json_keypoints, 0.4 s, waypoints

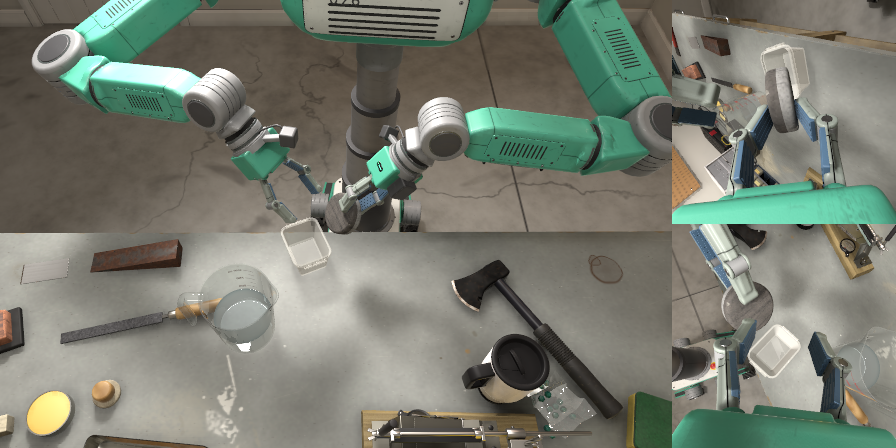R 453 -116 1099, 31 61 -73, 88 -48 -3, 59. L 426 -28 1062, 17 -60 -79, -35 71 -61, 26. Base. Camera 933 -11 1794, -54 -5 -84, -9 100 0
{"right": {"points": [416.7, -189.0, 1187.3, 418.8, -96.9, 1100.8, 488.1, -135.1, 1098.0]}, "left": {"points": [406.2, 43.6, 1156.5, 418.1, -11.8, 1048.3, 434.1, -44.1, 1076.2]}, "base": [0.0, 0.0, 0.000]}

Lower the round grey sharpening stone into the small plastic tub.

{"right": {"points": [429.1, -243.3, 1196.0, 449.3, -154.2, 1111.3, 501.7, -196.0, 1106.4]}, "left": {"points": [442.4, -40.3, 1184.8, 438.3, -69.8, 1068.2, 447.2, -86.8, 1073.9]}, "base": [0.0, -0.1, 0.000]}
